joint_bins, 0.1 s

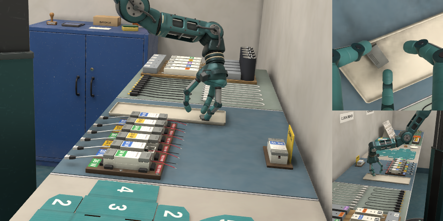R joints 15 25 56 -35 -81 -109, 442 -157 35, -24 11 -97, -8 99 13, 56, tips 0 -37 152, 31 18 152, -32 18 152. Torso joints 828. Base. Camera -401 -1351 462, 49 82 -28, 86 -50 5

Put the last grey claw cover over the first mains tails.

126 128 128 128 127 130 97 128 128 128 128 128 128 128 128 128 128 128 128 128
